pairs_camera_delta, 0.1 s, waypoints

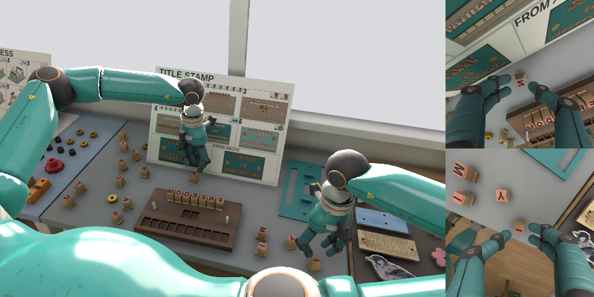R 210 221 664, -1 78 62, 96 -16 22, 27, tips 0 -23 146, 12 22 147, -12 22 147. L -82 45 883, -1 78 63, 69 46 -56, 27, tips 0 23 146, 12 -22 147, -12 -22 146. Base. Camera 1451, 1 -78 -63

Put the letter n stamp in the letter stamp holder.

R: position x=+0 y=+0 z=+0 rotation rx=-0.3 ry=-0.1 rz=-0.3 grip=-1 thumb thumb_x=+0 thumb_y=+0 thumb_z=+0 index index_x=+0 index_y=+0 index_z=+0 middle middle_x=+0 middle_y=+0 middle_z=+0 | L: position x=+0 y=+19 z=+9 rotation rx=+0.1 ry=+0.2 rz=+0.0 grip=+1 thumb thumb_x=+0 thumb_y=+0 thumb_z=+0 index index_x=+0 index_y=+0 index_z=+0 middle middle_x=+0 middle_y=+0 middle_z=+1 | base forward=+0 left=+0 turn_left=+0.0
